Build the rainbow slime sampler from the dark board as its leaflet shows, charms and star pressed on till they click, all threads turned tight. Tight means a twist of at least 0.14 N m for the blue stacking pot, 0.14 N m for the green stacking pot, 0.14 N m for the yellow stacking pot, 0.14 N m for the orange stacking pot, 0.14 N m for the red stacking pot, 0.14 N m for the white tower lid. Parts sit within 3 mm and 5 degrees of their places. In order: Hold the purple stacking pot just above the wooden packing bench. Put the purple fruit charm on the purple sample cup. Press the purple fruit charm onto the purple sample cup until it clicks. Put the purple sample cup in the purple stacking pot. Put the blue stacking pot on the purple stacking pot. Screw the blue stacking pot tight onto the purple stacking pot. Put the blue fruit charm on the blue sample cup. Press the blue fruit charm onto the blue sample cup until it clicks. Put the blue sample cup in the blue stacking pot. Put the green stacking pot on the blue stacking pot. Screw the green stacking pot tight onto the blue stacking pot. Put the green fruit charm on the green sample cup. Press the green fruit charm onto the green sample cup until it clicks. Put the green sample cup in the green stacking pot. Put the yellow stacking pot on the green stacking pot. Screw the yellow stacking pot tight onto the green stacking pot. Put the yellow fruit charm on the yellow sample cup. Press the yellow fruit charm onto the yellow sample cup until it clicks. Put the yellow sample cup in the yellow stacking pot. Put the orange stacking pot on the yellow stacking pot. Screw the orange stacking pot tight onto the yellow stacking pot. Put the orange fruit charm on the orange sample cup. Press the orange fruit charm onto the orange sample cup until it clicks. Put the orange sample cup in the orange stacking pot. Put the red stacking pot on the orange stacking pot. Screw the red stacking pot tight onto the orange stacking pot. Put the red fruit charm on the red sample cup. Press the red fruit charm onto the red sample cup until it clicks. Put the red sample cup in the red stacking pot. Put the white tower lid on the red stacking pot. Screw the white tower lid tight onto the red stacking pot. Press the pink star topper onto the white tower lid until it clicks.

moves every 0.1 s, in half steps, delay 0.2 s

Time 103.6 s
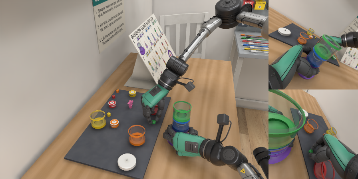C532 R513635405500600500410500457003t515533625i516558626m506544567r490541560l479541554e592554470 L534632387498538593600500502039t515484624i524432625m506427625r490456555l478458551e588615265

R506430519
R507422535e540474518
R510442556499498497500e549486522
R514470574
R519492592
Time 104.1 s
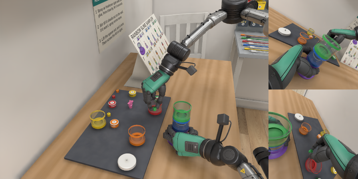C532 R514621411499600500410499457003t515533625i516558626m506544567r490541559l479541553e599551473 L534632387498538593600500502039t515484624i524432625m506427625r490456555l478458551e588615265

R519498601
R518510594
R515520579
R510526556
R506526537
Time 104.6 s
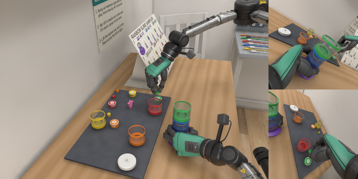C532 R518620434500600500410500456003t515533625i516558626m506544567r490541559l479541553e614555479 L534632387498538593600500502039t515484624i524432625m506427625r490456555l478458551e588615265

R504518520
R502510510
hold
hold
R500500500
